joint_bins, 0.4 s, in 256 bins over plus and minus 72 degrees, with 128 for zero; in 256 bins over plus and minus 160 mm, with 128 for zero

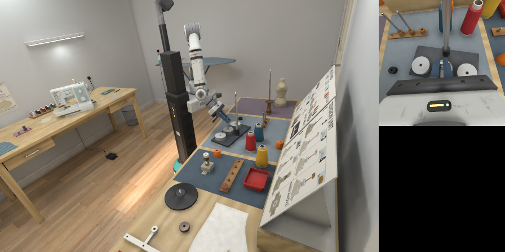R joints 125 35 125 101 37 28, -120 -493 897, 28 -65 -71, -92 -39 0, 7. Torso joints 514. Base. Camera -890 -1277 1493, 47 74 -48, 79 -59 -15

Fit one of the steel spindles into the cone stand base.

128 128 128 128 128 128 60 128 128 128 128
